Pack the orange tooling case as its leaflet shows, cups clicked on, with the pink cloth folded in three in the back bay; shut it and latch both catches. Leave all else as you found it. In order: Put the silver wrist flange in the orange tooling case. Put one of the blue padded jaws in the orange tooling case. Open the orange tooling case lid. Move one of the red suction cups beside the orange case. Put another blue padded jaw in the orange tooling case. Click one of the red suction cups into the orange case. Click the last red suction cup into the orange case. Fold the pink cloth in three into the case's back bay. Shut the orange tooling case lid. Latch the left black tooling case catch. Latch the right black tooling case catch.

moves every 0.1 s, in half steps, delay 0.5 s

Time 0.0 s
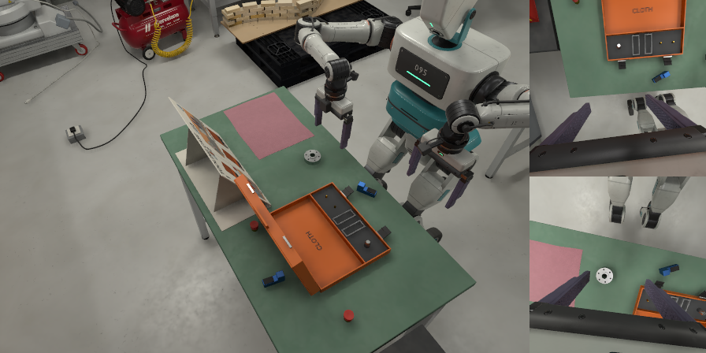C550 R548733488500600500554500416128e532676560 L608715412500600500446500584128e683644409

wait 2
L502498496
L506496492499498502500
L509496487498496504500
L512494484500494504500e521502503
L515492478500492504500e524502505
L519492476500492504500e530508503
L522492473499492506500e535512502
L524492469499490506500e539514502
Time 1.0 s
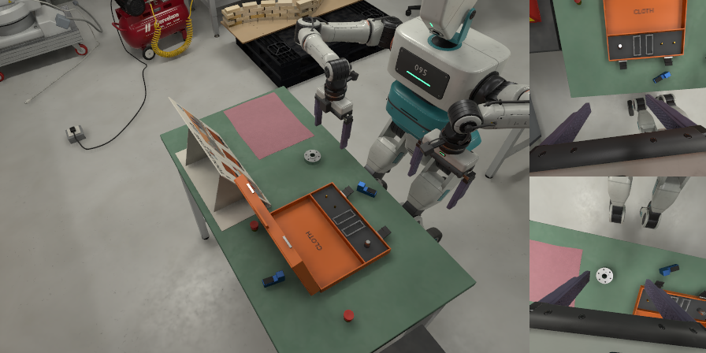C550 R548733488500600500554500416128e532676560 L609714411499600500445500583128e684645409

L527494469501490507500e541518502
L528496471502490510500e545522504
L528498471502490510500e545526504
L527502473504490511500e546534502
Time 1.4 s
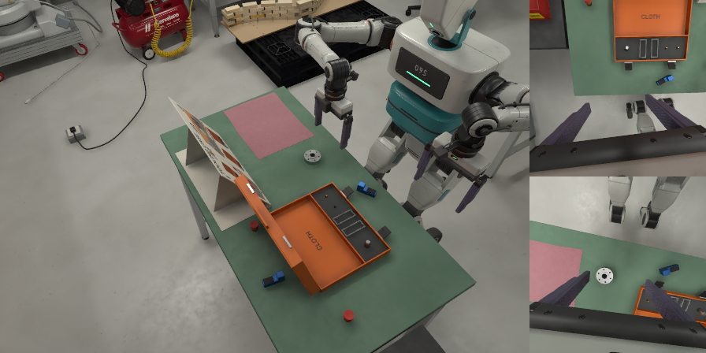C550 R548733488500600500554500416128e532676560 L613713406495600500440497580128e690646409

L525506477505492512500e542540501
L520508481505494512500e538544499
L516512486505494512500e532548498
L511516492507498512500e529552496
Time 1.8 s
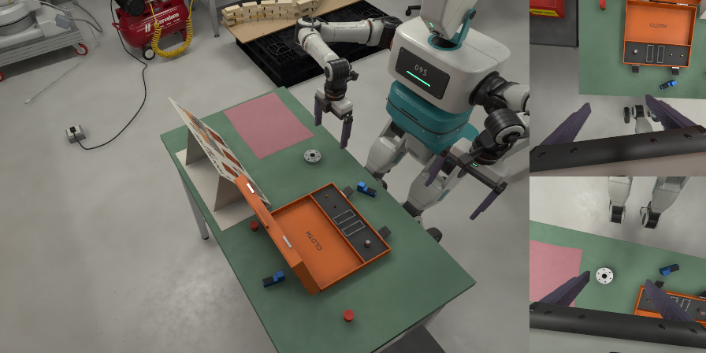C550 R548733488500600500554500416128e532676560 L618711400489599500435492576128e700650410

L503520495509500513500e521554495
L493522501509502513500
L485522508507506512500e505558489
L477520515507510512500e495562484
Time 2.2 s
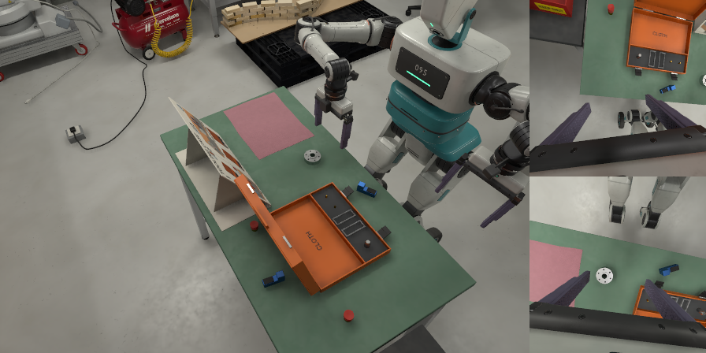C550 R548733488500600500554500416128e532676560 L623712395479598503432483571128e709660409

L469518523510510512500e485558481
L461516530510512512500e474550480
L455512536508514511500e470550480
Re502498501 L451504540506516510500e460542478
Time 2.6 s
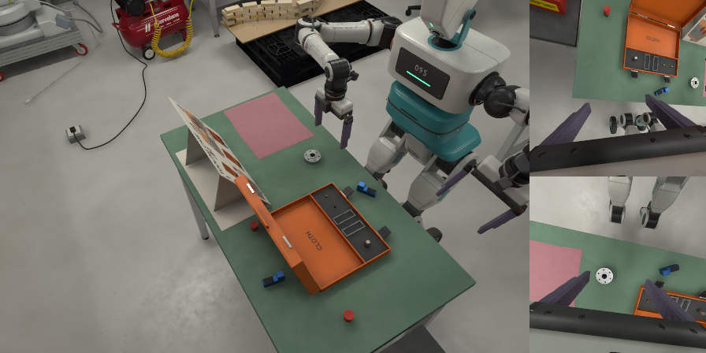C550 R548733488500600500554500416128e532676560 L623717394468594510434471569128e714673408

L447500543505518507500e452532476
L442494549503522508500e447522476
L446492551499522506500e444514479
L450490551497522505500e443504481
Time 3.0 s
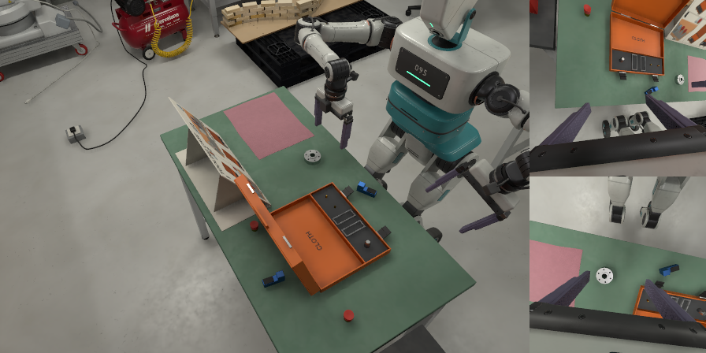C550 R548733488500600500554500416128e532676560 L615721400460589521445459573128e711685404

L453488550494522504500e442494482
L456486548492522503500e443486485
L460484545491522500500e442480487
L465484543487520500500e443474490
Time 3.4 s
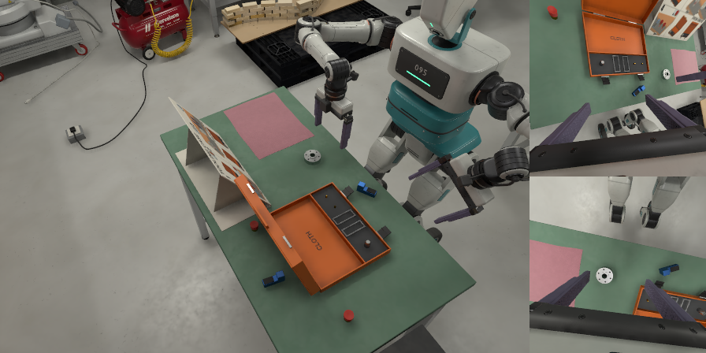C550 R548733488500600500554500416128e532676560 L605721408459587528457454578128e701693400

Re500502500 L469484540485520499500e450468493
L474484534485518499500e454462498
L479486530483516498500e460458500
L482488527481514497500e461458503
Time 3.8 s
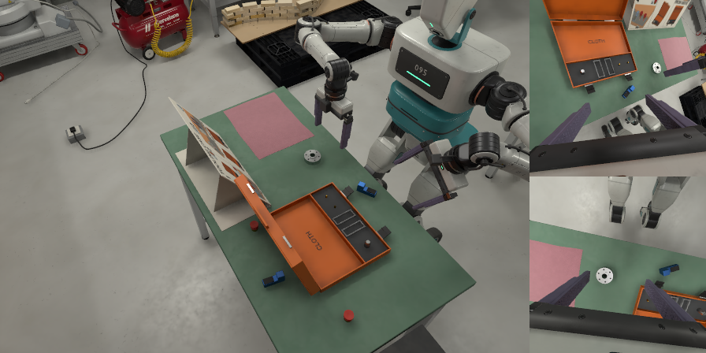C550 R548733488500600500554500416128e532676560 L593718421463588531474458587128e687693396

L485488522481512497500e464460505
L488488516483512498500e472460506
L492488512484510496500e477464506
L494490508484508496500e478464509
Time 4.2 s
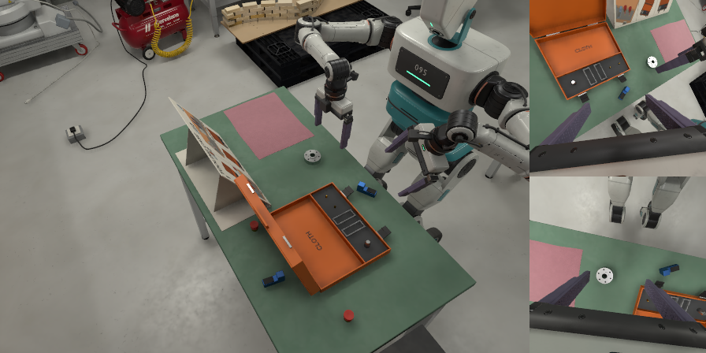C550 R548733488500600500554500416128e532676560 L587715430469592525487470594128e675685394

L493490505486506497500e482466509
L496490504487504498500e487470509
L497494501487504498500e489474508
L497496501489502499500
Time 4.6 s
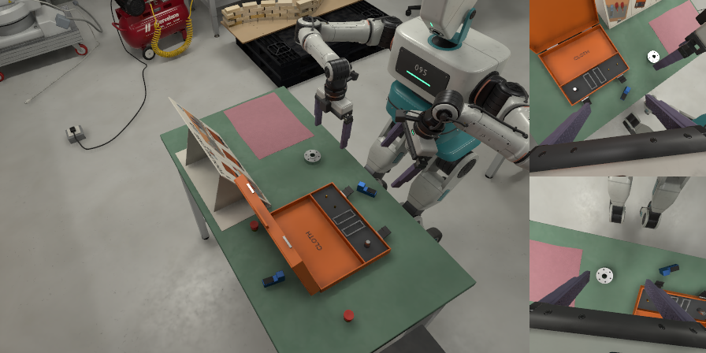C550 R548733488500600500554500416128e532676560 L584712434472595516495482598128e667676395

L497494501494502499500e495482506
L500496500496502498500
hold
hold
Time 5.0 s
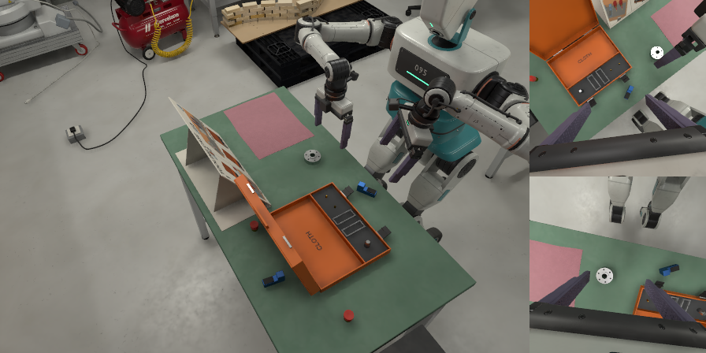C550 R548733488500600500554500416128e532676560 L583710435475597505500495600128e663668397

R484500523 L486512515500506500460
R469500549 L469526536498514499460
R453500573 L452538557498524499460
R440500589 L442546567501530498465
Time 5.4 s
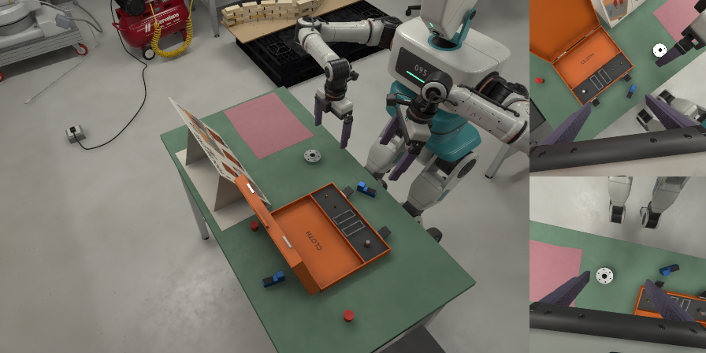C550 R548733488500600500554500416128e532676560 L582709435476597501501500600128e661664399

R437500596 L438550572501530498500e421504525
R436500598 L436550575500532500500
R435500600 L436550575499532502500
R436500598 L436550575501532503500
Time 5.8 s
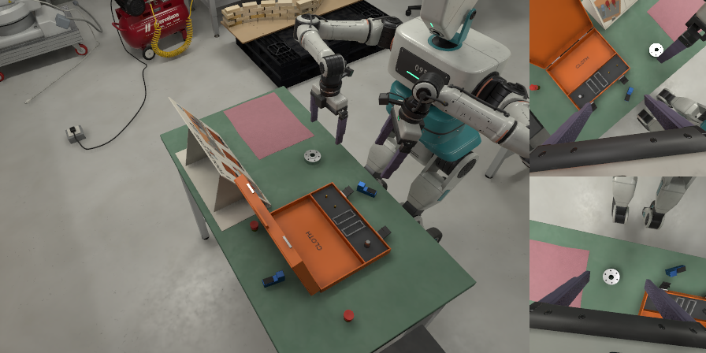C550 R544733495500600500554500416128e531677566 L578713441477597502509501600112e657665399

R439500597 L436550575502532501500
R441500591 L434550575501532503500
R453500573 L435552573501532503500e430526555
R468500551 L438554572501530503500
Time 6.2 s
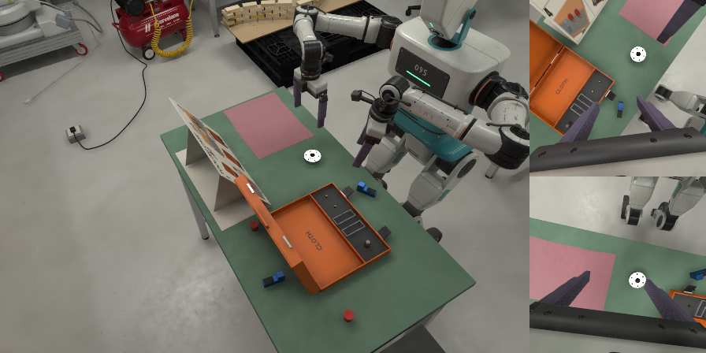C550 R530733517500600499554499416128e532680588 L564724457479598507533500594088e639667405

R483500525 L441560565502526505500
R495500506 L450566556502522505500
L465558539501514503500
L478544522501506503500
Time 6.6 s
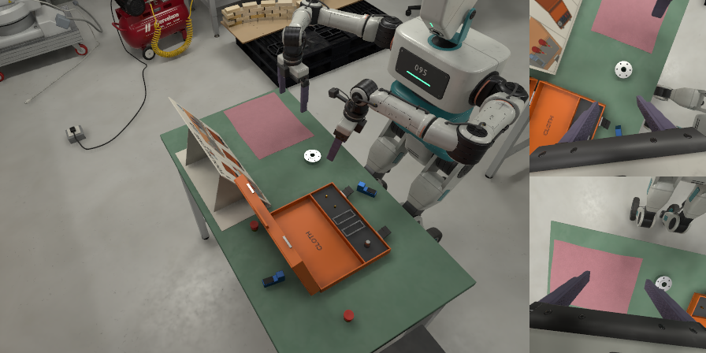C550 R518733536500600499554499416128e537683607 L552734472481598512553500585088e621673415

L489522508501502503500
L496506500
hold
hold
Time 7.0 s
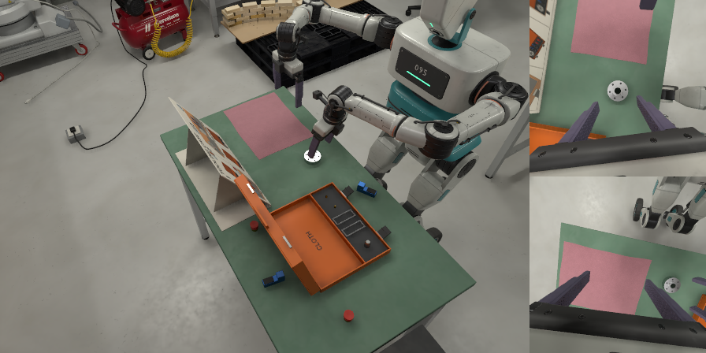C550 R513733543500600500554500416128e540683611 L538749488484597517570500571088e609681428

hold
L498518504
L494536508e492510512
Re502492501 L493542510498502499500e488512514
L493536510500502500460
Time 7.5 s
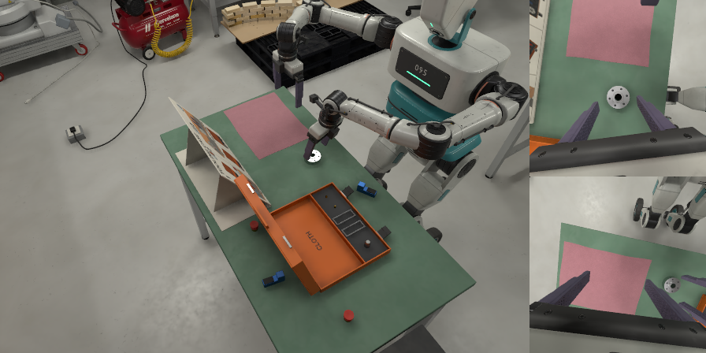C550 R513733543500600500554500416128e540683611 L536754490483597517572500570088e606685431

L495530506500500500460
L496520503500498500460
L497508501
L500502500500500500460
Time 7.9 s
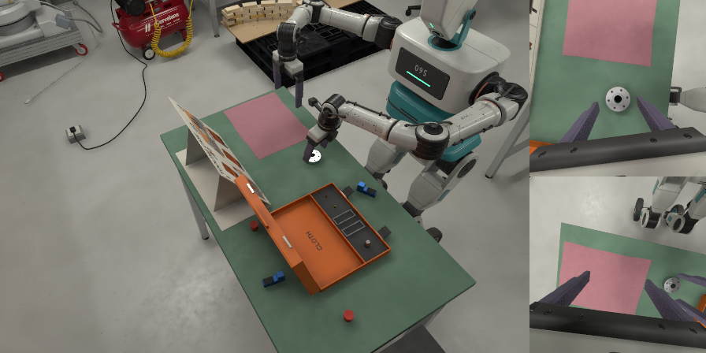C550 R513733543500600500554500416128e540683611 L535759491483597517572500570088e606686432

L500500500500502500460
L500500500500500500490
L500500500500500500490
L500500500500500500490
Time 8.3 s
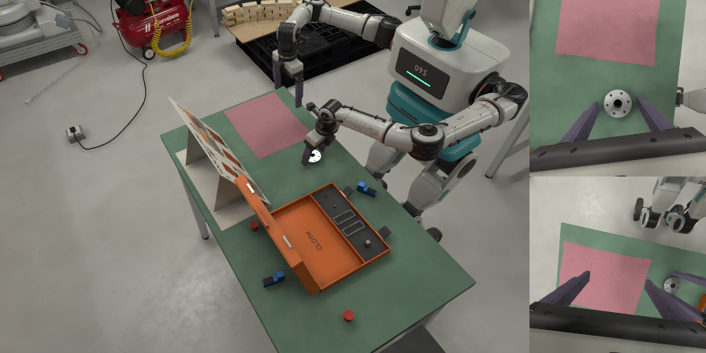C550 R513733543500600500554500416128e540682611 L534765492483597517572500570075e604690434

hold
hold
L504478496
L511454487
L518438464500496500500
